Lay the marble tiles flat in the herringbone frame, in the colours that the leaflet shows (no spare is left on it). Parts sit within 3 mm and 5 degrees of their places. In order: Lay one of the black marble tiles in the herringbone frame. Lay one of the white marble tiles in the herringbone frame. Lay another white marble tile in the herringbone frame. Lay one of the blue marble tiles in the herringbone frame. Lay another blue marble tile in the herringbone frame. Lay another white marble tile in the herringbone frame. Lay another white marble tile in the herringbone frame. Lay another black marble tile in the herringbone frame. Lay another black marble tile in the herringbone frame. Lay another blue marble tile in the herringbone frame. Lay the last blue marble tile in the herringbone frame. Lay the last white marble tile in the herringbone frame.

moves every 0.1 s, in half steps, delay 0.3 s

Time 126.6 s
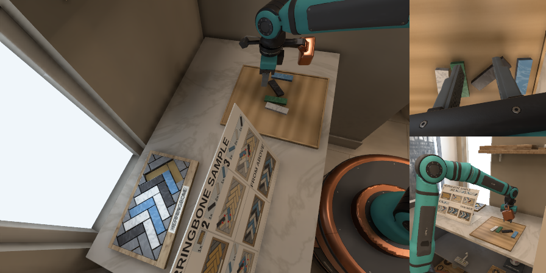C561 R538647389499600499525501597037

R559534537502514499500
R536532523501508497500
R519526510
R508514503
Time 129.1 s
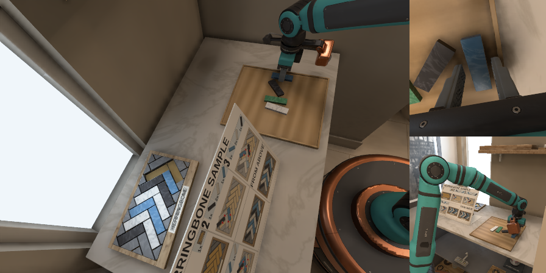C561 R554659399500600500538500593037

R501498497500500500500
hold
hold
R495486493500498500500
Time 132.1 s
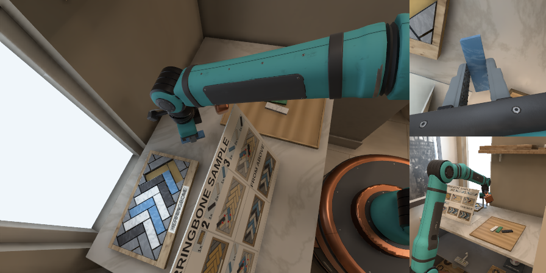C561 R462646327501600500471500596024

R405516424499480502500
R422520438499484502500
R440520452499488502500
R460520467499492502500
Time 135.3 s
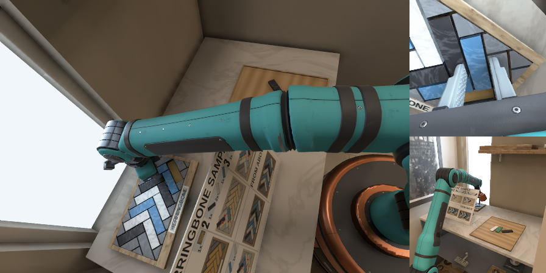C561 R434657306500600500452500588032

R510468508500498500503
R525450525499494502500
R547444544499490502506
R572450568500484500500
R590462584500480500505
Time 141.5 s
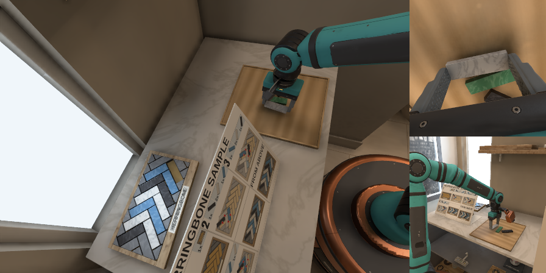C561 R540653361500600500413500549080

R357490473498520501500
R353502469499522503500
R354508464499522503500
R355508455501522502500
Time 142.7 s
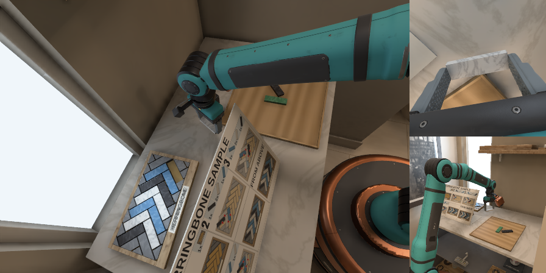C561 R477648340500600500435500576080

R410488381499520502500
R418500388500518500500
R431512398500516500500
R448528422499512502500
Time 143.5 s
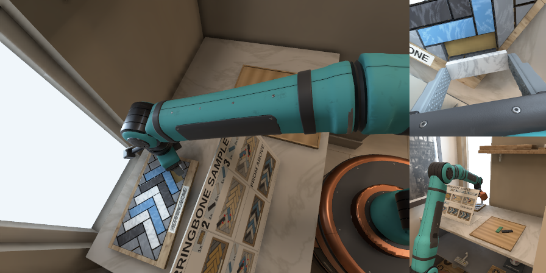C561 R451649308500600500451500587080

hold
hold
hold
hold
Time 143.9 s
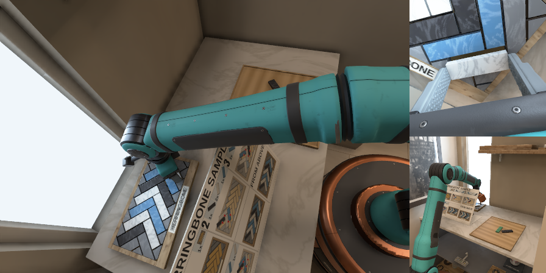C561 R450653306500600500452500588080

hold
hold
R504496502
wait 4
R502506501
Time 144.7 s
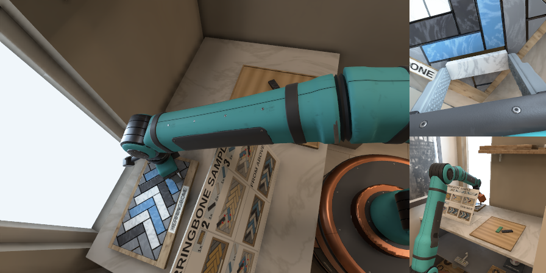C561 R450653306500600500452500588080

R502512501
R502518501
R500516500
R501512498
hold
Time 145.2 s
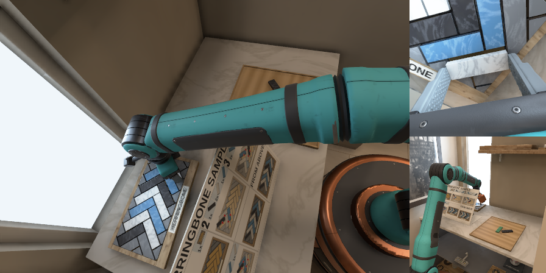C561 R450655306500600500452500588080

R503500499
hold
hold
R502498501500500500510
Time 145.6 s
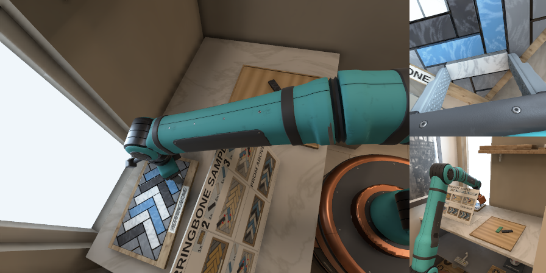C561 R450657306500600500452500588080

R502498501500500500508
hold
hold
hold
hold
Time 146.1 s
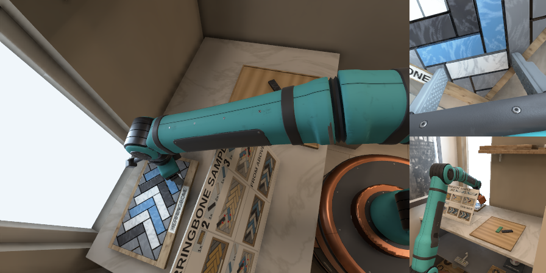C561 R450657306500600500452500588088

R502484501
R505470503500500500503
R515446510
R525428521500500500505
R537410532
R548402542500500500506
R557400549
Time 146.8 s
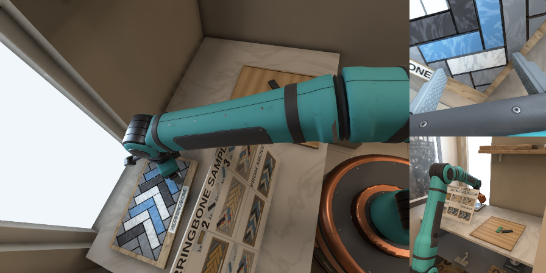C561 R451652307500600500452500588096

R563402555500500500504
R562412554
R557422549500500500503
R550438543
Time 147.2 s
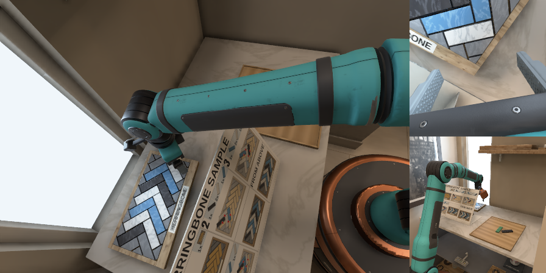C561 R459637314500600500452500588106

R541448534
R530464525
R520476518
R511486508
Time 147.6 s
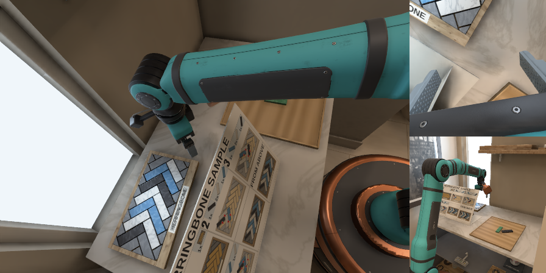C561 R467626322500600500452500588109

R507492504
hold
hold
hold
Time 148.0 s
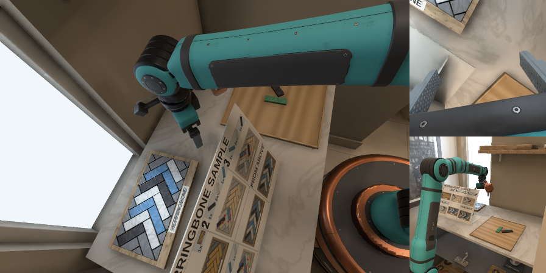C561 R470622324500600500452500588109

hold
hold
hold
hold
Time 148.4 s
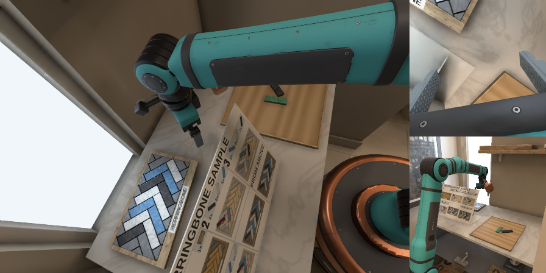C561 R470622324500600500452500588109

hold
hold
hold
hold
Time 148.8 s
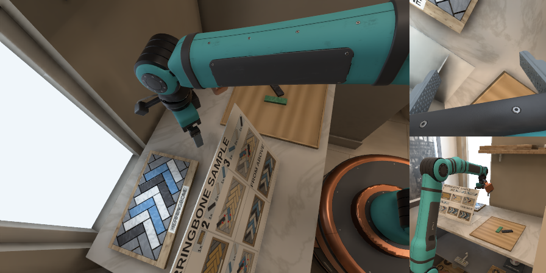C561 R470622324500600500452500588109

done
